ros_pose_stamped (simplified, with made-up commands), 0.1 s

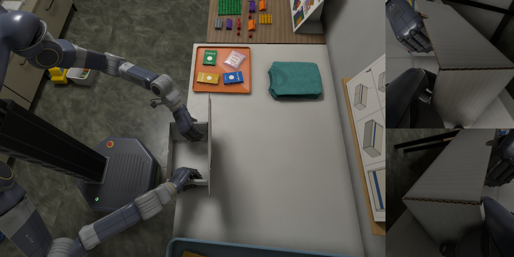R 574 -115 24, 62 -4 -78, -1 100 -6, 4, tips 14 36 124, 21 55 123, 3 55 125, -12 55 121, -27 55 109. L 569 97 41, 64 5 -77, -7 100 0, 44, tips 15 -19 124, 21 -77 125, 4 -79 125, -12 -75 122, -27 -77 109. Base. Camera 654 -251 901, -11 38 -92, 99 9 -8
right_pose: {position: {x: 0.5741, y: -0.1150, z: 0.0237}, orientation: {x: -0.014, y: 0.944, z: -0.029, w: 0.330}}
right_gripper: {position: 0.0037}
right_thumb: {thumb_x: 0.0141, thumb_y: 0.0361, thumb_z: 0.1239}
right_index: {index_x: 0.0205, index_y: 0.0547, index_z: 0.1226}
right_middle: {middle_x: 0.0030, middle_y: 0.0549, middle_z: 0.1253}
right_ring: {ring_x: -0.0123, ring_y: 0.0551, ring_z: 0.1214}
right_little: {little_x: -0.0273, little_y: 0.0554, little_z: 0.1091}
left_pose: {position: {x: 0.5690, y: 0.0973, z: 0.0405}, orientation: {x: -0.035, y: 0.940, z: 0.013, w: 0.339}}
left_gripper: {position: 0.0440}
left_thumb: {thumb_x: 0.0147, thumb_y: -0.0193, thumb_z: 0.1238}
left_index: {index_x: 0.0210, index_y: -0.0773, index_z: 0.1253}
left_middle: {middle_x: 0.0042, middle_y: -0.0792, middle_z: 0.1251}
left_ring: {ring_x: -0.0122, ring_y: -0.0748, ring_z: 0.1216}
left_little: {little_x: -0.0275, little_y: -0.0769, little_z: 0.1088}
base: {forward: 0.0000, left: 0.0000, turn_left: 0.000}

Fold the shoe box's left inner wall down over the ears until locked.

right_pose: {position: {x: 0.5743, y: -0.1141, z: 0.0155}, orientation: {x: -0.016, y: 0.939, z: -0.023, w: 0.344}}
right_gripper: {position: 0.0000}
right_thumb: {thumb_x: 0.0193, thumb_y: 0.0683, thumb_z: 0.1086}
right_index: {index_x: 0.0198, index_y: 0.0472, index_z: 0.1191}
right_middle: {middle_x: 0.0043, middle_y: 0.0447, middle_z: 0.1203}
right_ring: {ring_x: -0.0118, ring_y: 0.0508, ring_z: 0.1197}
right_little: {little_x: -0.0273, little_y: 0.0553, little_z: 0.1091}
left_pose: {position: {x: 0.5695, y: 0.1006, z: 0.0395}, orientation: {x: -0.035, y: 0.940, z: 0.013, w: 0.339}}
left_gripper: {position: 0.0344}
left_thumb: {thumb_x: 0.0147, thumb_y: -0.0244, thumb_z: 0.1238}
left_index: {index_x: 0.0204, index_y: -0.0709, index_z: 0.1248}
left_middle: {middle_x: 0.0042, middle_y: -0.0763, middle_z: 0.1251}
left_ring: {ring_x: -0.0122, ring_y: -0.0722, ring_z: 0.1216}
left_little: {little_x: -0.0274, little_y: -0.0742, little_z: 0.1088}
